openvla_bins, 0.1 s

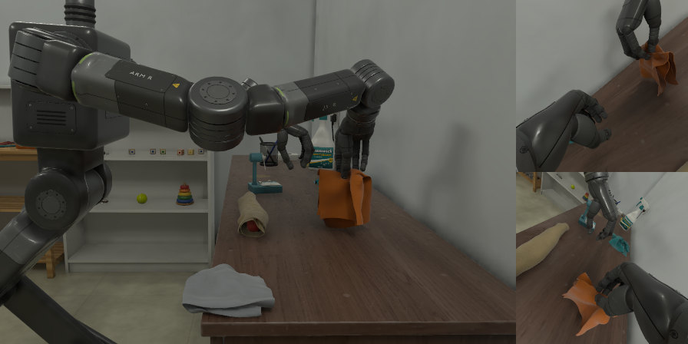R 192 3 929, -2 98 20, 0 -20 98, 1, tips 16 41 123, 21 57 125, 4 58 125, -12 53 122, -28 54 109. L 104 -22 1107, 15 97 17, -99 14 6, 18, tips 15 -30 125, 21 -64 126, 4 -63 126, -12 -63 122, -27 -66 109. Base. Camera 1108, 1 -98 -18

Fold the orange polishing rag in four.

128 128 128 128 128 128 0 128 128 128 128 128 128 128 128 128 128 128 128 128 128 128 128 128 128 128 128 128 49 128 128 128 128 128 128 128 128 128 128 128 128 128 128 128 128 128 128
